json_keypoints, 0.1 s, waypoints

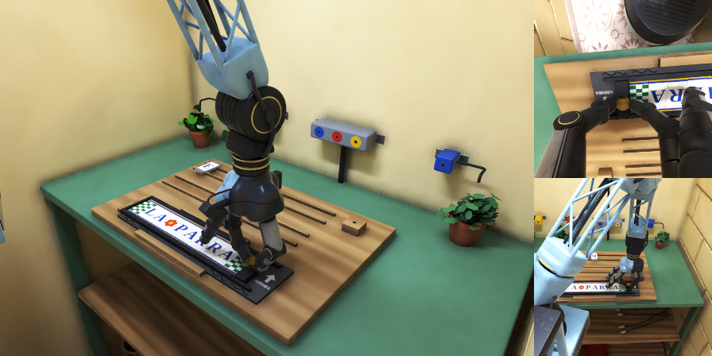R 527 -211 883, 0 0 -100, -16 99 0, 19, tips 0 -22 175, 30 107 171, 0 20 177, -30 111 168. Camera 231 -704 1330, 49 75 -45, 84 -55 1
{"arm": {"points": [526.4, -211.7, 1003.3, 529.8, -230.1, 883.2, 523.5, -192.0, 883.4], "thumb": [0.0, -22.3, 175.1], "index": [30.3, 106.5, 171.3], "middle": [0.0, 19.6, 177.4], "ring": [-30.3, 111.1, 167.9]}}

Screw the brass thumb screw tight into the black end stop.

{"arm": {"points": [526.8, -211.2, 1004.4, 520.5, -221.2, 884.4, 533.2, -200.6, 884.4], "thumb": [0.0, -12.8, 171.8], "index": [30.3, 107.7, 170.1], "middle": [0.0, 3.5, 171.1], "ring": [-30.3, 100.3, 174.0]}}
